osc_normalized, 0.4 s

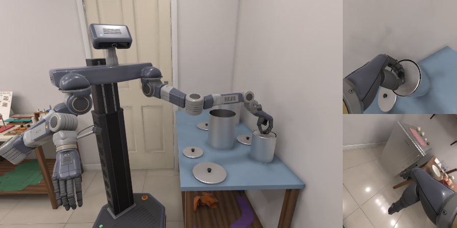R 373 -341 944, 0 0 -100, 94 -34 0, 96, tips 15 -12 123, 21 106 124, 4 106 125, -13 107 122, -28 104 102. L 611 585 927, 6 -1 -100, -65 -76 -3, 10, tips 15 -34 123, 24 -61 125, 6 -59 125, -10 -43 56, -22 -42 51. Base. Camera 946 -443 1378, -69 64 -33, 69 73 -3

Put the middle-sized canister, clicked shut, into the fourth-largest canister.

[0.001, 0.002, 0.000, 0.000, 0.000, 0.000, -1.00, 0.000, 0.000, 0.000, 0.000, 0.000, 0.000, 0.000, 0.000, 0.000, 0.000, 0.000, 0.000, 0.000, 0.000, 0.000, 0.001, 0.001, -0.111, 0.000, 0.000, 0.000, 1.00, 0.000, 0.000, 0.000, 0.000, 0.000, 0.000, 0.000, 0.000, 0.000, 0.000, 0.000, 0.000, 0.000, 0.000, 0.000, 0.000, 0.000, 0.000]
